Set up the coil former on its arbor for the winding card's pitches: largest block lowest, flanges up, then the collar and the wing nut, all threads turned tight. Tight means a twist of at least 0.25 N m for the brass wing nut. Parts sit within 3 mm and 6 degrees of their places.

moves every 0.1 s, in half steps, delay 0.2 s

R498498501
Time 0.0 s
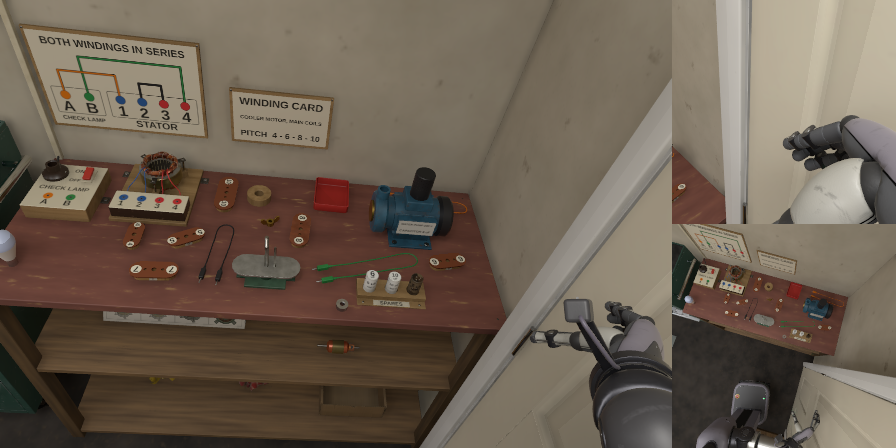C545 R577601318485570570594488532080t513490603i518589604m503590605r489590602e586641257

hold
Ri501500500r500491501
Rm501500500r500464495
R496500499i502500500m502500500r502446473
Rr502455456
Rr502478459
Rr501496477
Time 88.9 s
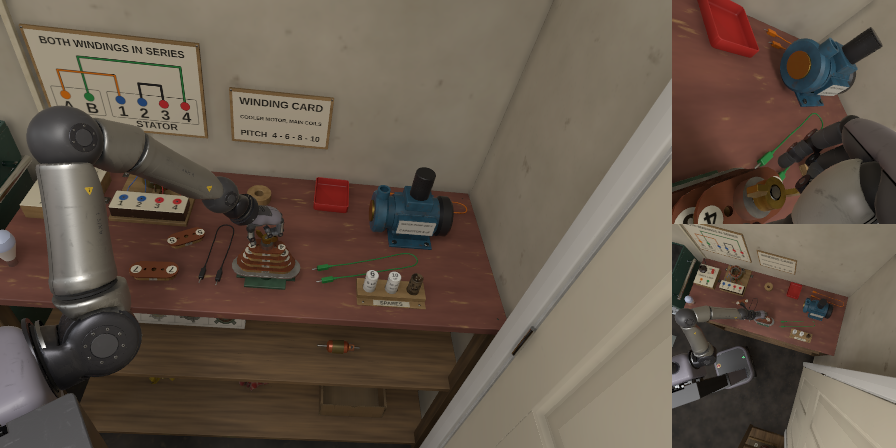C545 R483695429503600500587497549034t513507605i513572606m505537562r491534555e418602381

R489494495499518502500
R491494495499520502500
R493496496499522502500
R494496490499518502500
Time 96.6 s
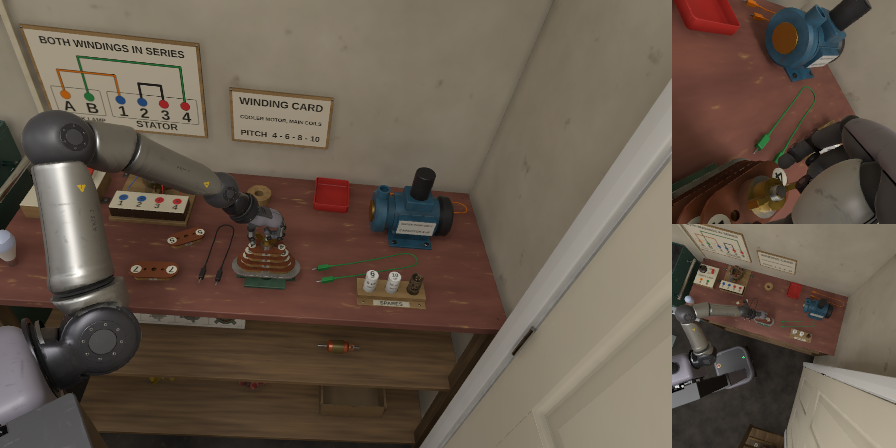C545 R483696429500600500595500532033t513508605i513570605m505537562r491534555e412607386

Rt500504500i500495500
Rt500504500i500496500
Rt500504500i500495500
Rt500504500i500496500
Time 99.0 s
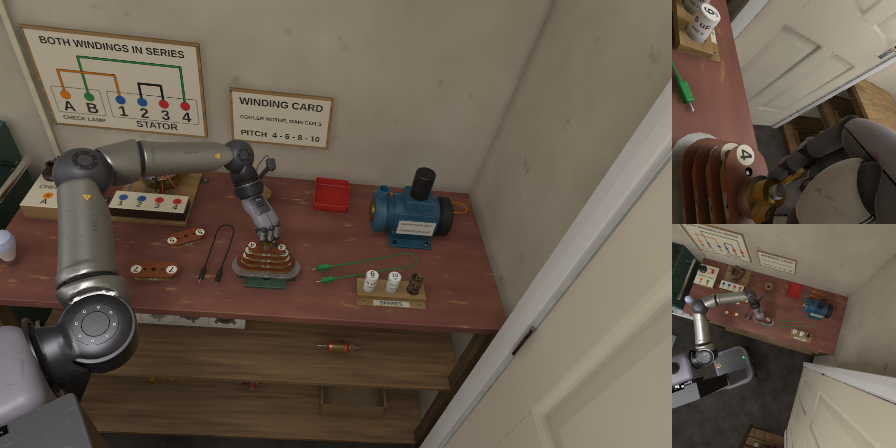C545 R483696428501600500558500418006t506525604i514552605m506537555r491534549e406637404

R497498497499572502500m500501499
R495498496499564502500t518527489r500501499
R494498498501554502500
R494498498501544502500
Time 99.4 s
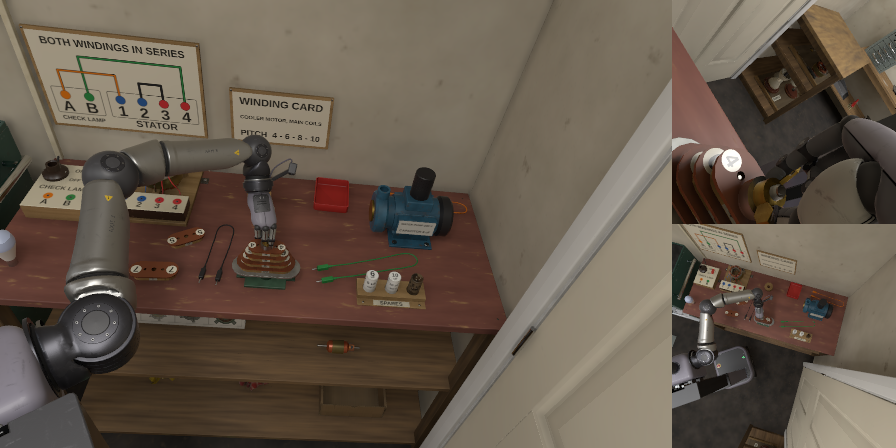C545 R483696428501600499519499402005t504526603i515552605m506537553r491535547e415640407

R494498498501530502500t519528488
hold
Rt520528488
hold
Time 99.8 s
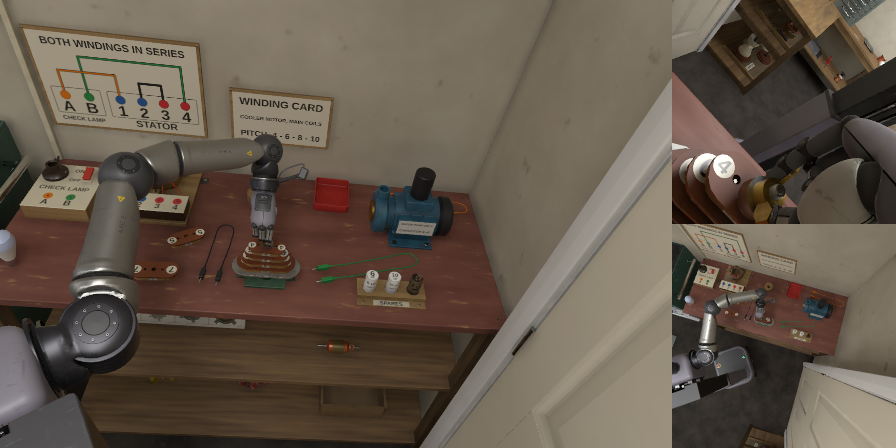C545 R483696428501600499498499400005t505526603i515552605m506538553r491536547e421641409

hold
R498498499500500500500
hold
hold
hold
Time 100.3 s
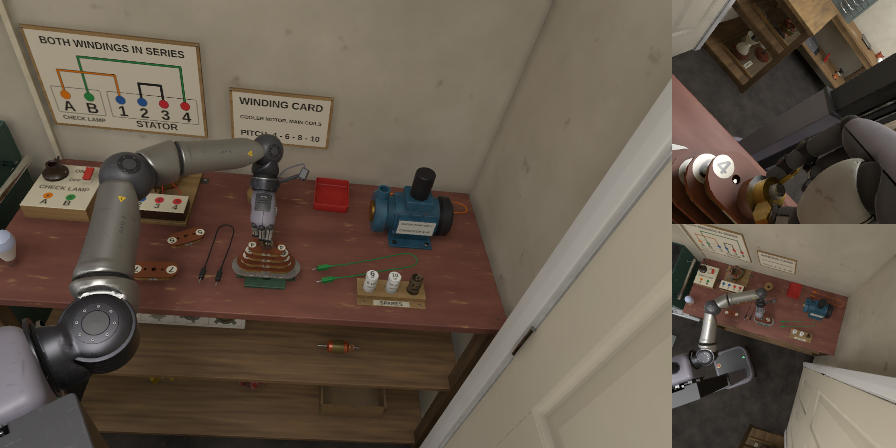C545 R483696428501600499497499400006t505526603i515552605m506538553r491536547e422641409

R498498499500500500500t518528487
hold
hold
hold
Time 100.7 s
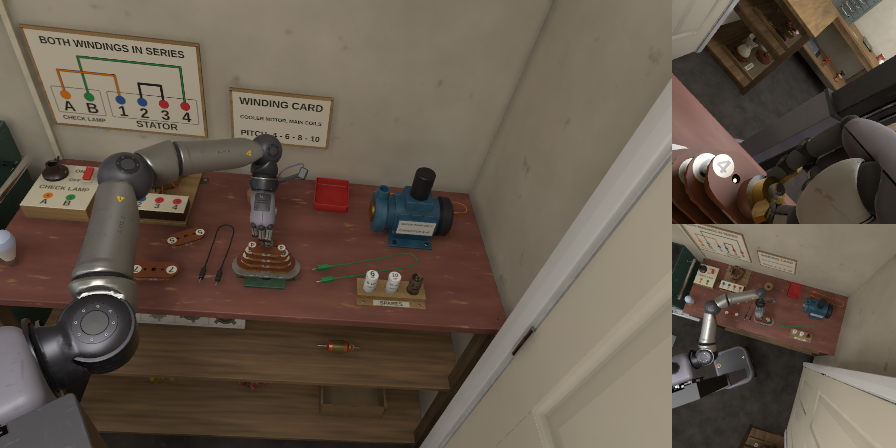C545 R483696428502600499498499400006t507526604i514552606m506538553r491536547e421641409

R499498498501484504500t513520493i502480492
R498500499501464504500t504506499i500494498
R498500499501450504500t500499500i500501500
R498498499499450502500t499498500i500502500
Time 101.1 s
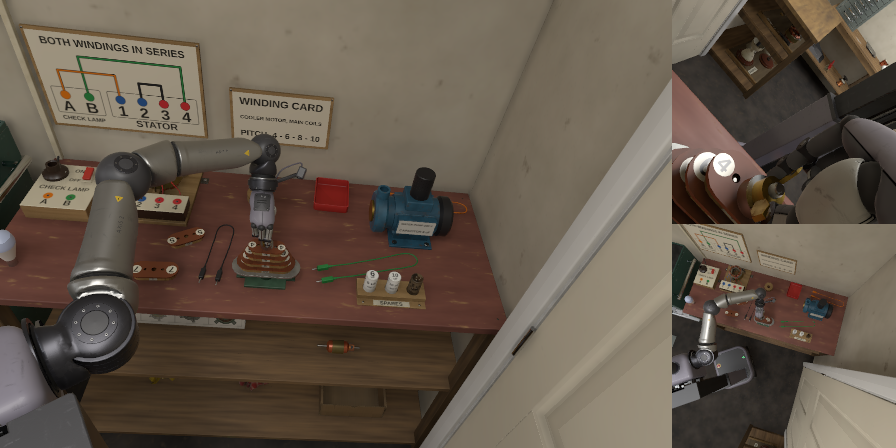C545 R483696428502600499503499400007t508526604i514552606m506538553r491536547e421641409

R499498498499466502500t499497500i501503500
R499496498500482500500t499496500i500503500
R498482499501496496500t502488500i500512499m500499504r500499504
R496462499503502488500t503489500i499511499m500498506r500498505
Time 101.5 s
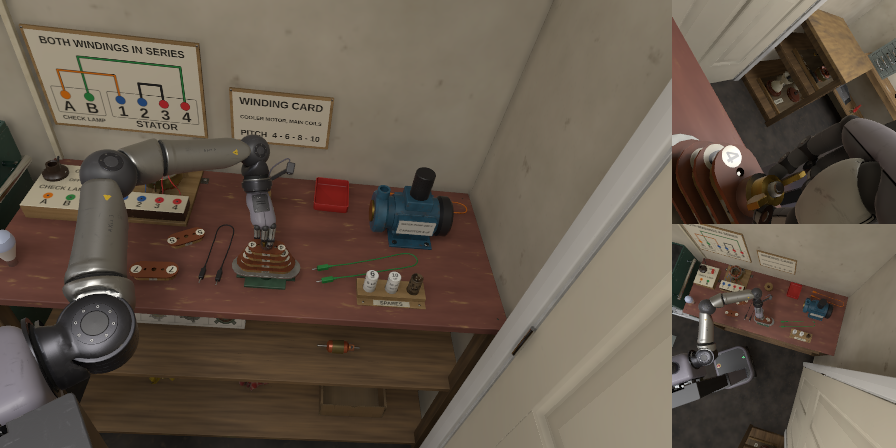C545 R483696428500600499528499404011t508523604i515556606m506538553r491536547e415639407

R485440502507510475500t504492500i499508499m500498506r500498507
R471428508511516460500m500500505
R448434523514524442500i499500500m500501504r500500503
R430448534516528430500r500500502
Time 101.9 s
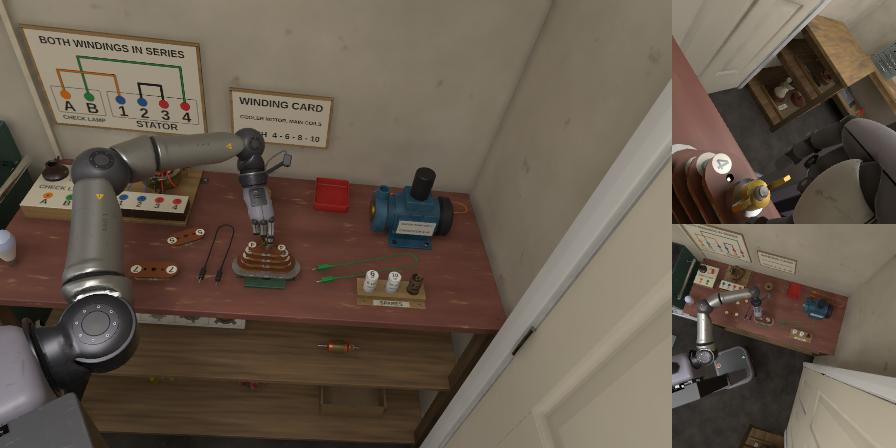C545 R482692429506600501527499404025t511513604i514566605m506536558r491534552e412638406

R417464543514530423500
R412472548510532422500e434582483
R414478546506530427500e460580493
R419480544503526437500e483568501
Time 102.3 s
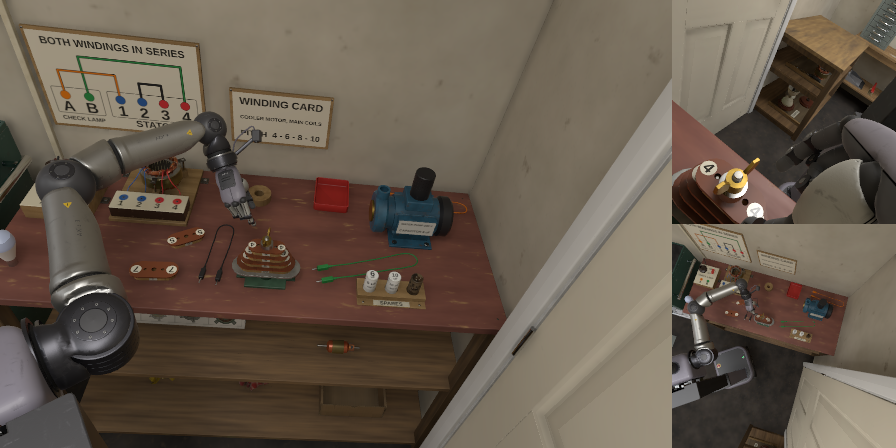C545 R472681435546589505511500401027t512512604i513566605m506537562r491534555e398643402

R433482537502518455500
R448484529502512471500
R468488516500506485500
R484492506
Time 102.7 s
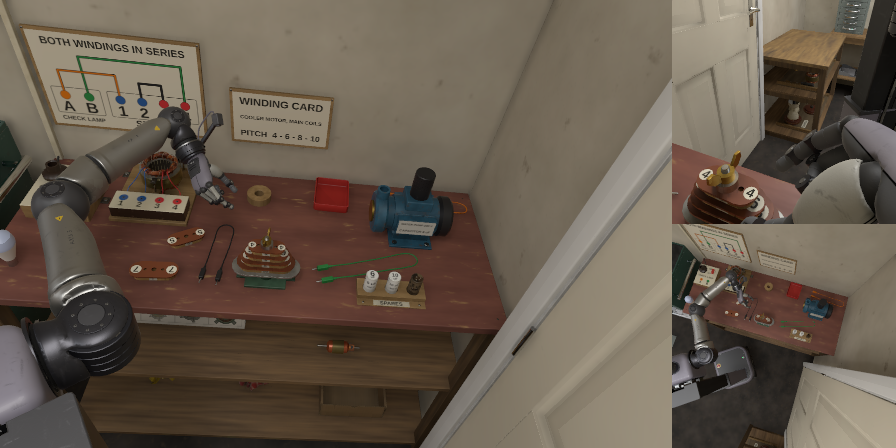C545 R461678442573568499497501400027t512512604i513566605m506537562r491534556e393654401

hold
hold
hold
hold
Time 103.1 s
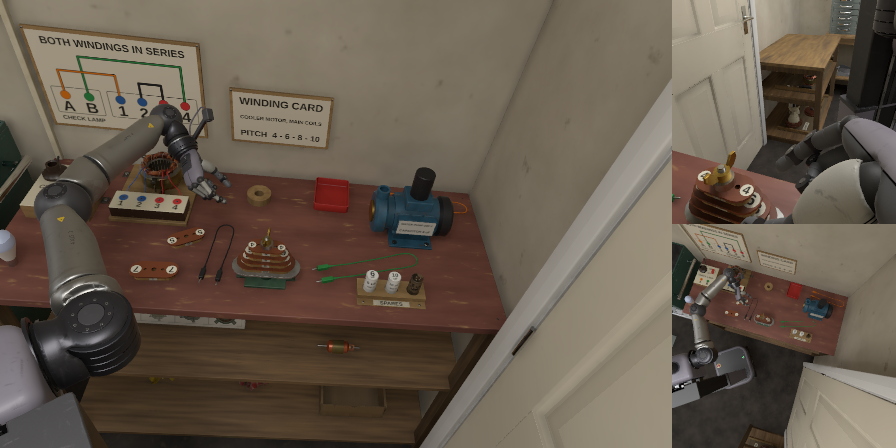C545 R458676444576565497496501400027t512512604i513566605m506537562r491534556e394655402

hold
hold
R501498496
hold
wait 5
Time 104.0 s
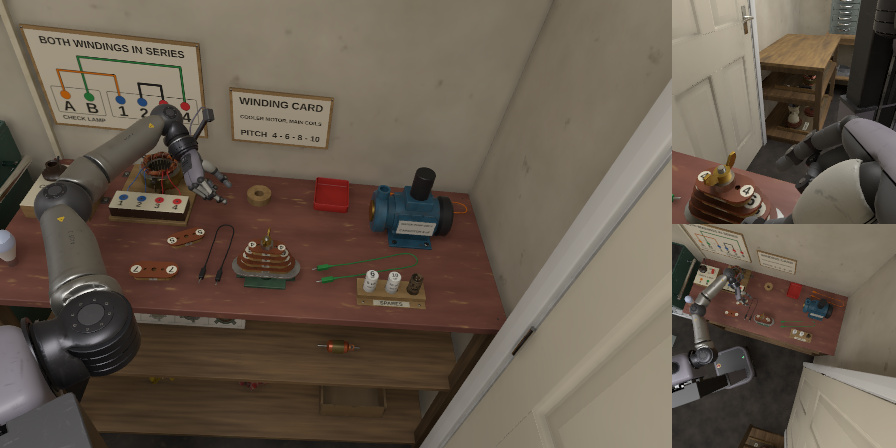C545 R458676443576565497496501400027t512512604i513566605m506537562r491534556e394655402

hold
hold
hold
hold
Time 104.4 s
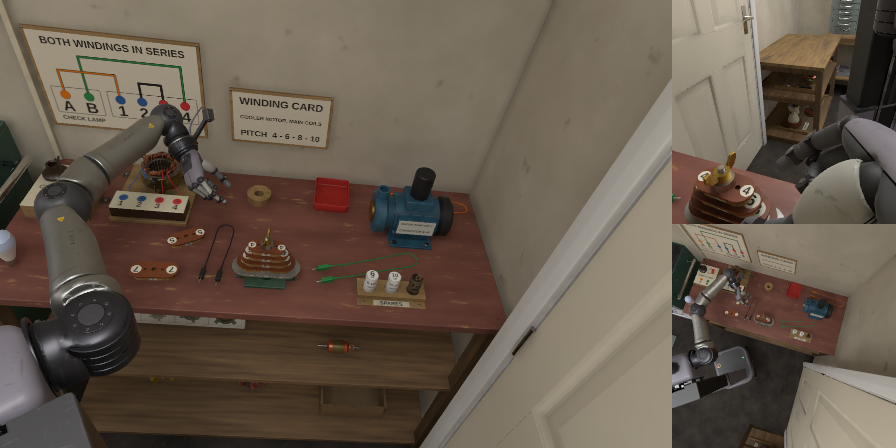C545 R458676443576565497496501400027t512512604i513566605m506537562r491534556e394655402

done
